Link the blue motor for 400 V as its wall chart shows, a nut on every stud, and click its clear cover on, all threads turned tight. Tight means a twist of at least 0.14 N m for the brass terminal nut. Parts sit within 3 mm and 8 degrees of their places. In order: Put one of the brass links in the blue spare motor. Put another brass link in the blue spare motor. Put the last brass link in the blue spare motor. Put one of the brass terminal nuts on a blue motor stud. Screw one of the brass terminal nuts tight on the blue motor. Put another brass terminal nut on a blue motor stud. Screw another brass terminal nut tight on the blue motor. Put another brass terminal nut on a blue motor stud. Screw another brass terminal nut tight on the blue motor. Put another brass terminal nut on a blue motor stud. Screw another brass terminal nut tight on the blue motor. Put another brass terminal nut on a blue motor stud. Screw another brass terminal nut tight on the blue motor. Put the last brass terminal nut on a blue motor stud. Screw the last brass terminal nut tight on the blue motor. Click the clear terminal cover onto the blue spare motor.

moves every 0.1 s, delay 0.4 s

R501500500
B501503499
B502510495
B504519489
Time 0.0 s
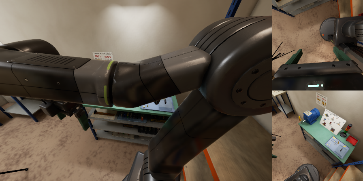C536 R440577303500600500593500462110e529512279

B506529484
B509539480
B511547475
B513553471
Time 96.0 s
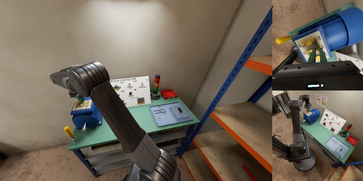C537 R395627385500600500530500595012e458541322

R500499500500560500500
R500499500501560500500
R500499500501559500500
R500499499501559500500
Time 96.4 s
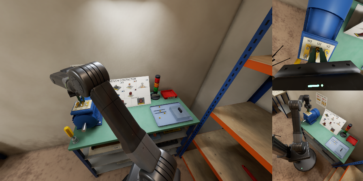C537 R395627385500600500588500548012e458541322

R500499499501560501500
R500499499501560501500
R500499500500559500500
R500499500500559500500
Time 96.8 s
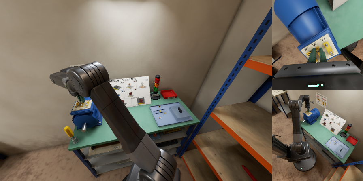C537 R395627385501600500589499454012e458541322

R500499500500560500500
R500499500501556501510
R500499499501535501509
R500499499500513500500
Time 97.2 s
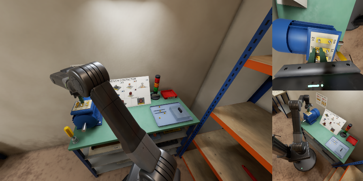C537 R395627385501600499521499402012e458541322

hold
R501499500500496500500
R502499500500476501500
R501499500500454500500
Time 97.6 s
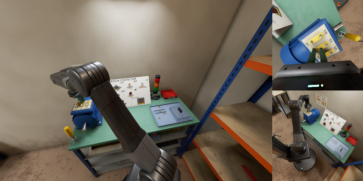C537 R395627385500600500469500405022e458541322

R501499499500443500500
R501500499500441500500
R501499500500441501500
R501499500500441500500
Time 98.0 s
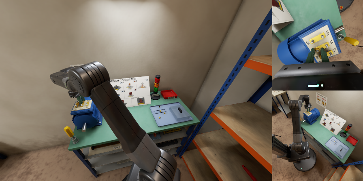C537 R395627385500600500492500400021e458541322

R501499500500441500500
R501500499500441500500
R501500499500441500500
R501499499500441500500
